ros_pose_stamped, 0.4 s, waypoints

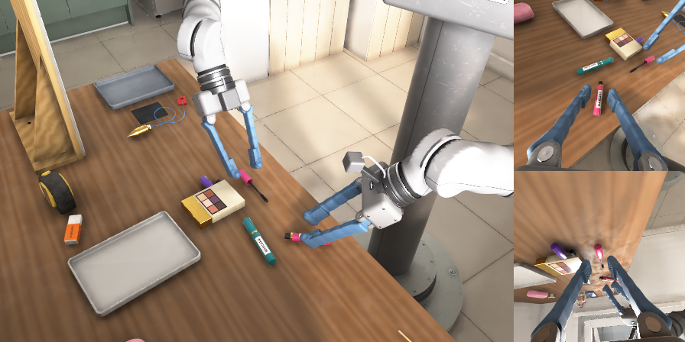R 525 -199 43, 20 54 -82, -94 34 0, 34. L 575 -9 40, 33 -62 -71, -88 -47 0, 34. Camera 1062 237 682, -58 -44 -69, -60 80 0
right_pose: {position: {x: 0.5250, y: -0.1992, z: 0.0425}, orientation: {x: -0.547, y: 0.781, z: 0.171, w: 0.247}}
right_gripper: {position: 0.0339}
left_pose: {position: {x: 0.5753, y: -0.0089, z: 0.0402}, orientation: {x: 0.794, y: -0.475, z: 0.326, w: 0.195}}
left_gripper: {position: 0.0345}

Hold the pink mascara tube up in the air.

right_pose: {position: {x: 0.5222, y: -0.1954, z: 0.0149}, orientation: {x: -0.550, y: 0.779, z: 0.174, w: 0.246}}
right_gripper: {position: 0.0258}
left_pose: {position: {x: 0.5737, y: -0.0099, z: 0.0135}, orientation: {x: 0.792, y: -0.474, z: 0.330, w: 0.197}}
left_gripper: {position: 0.0265}
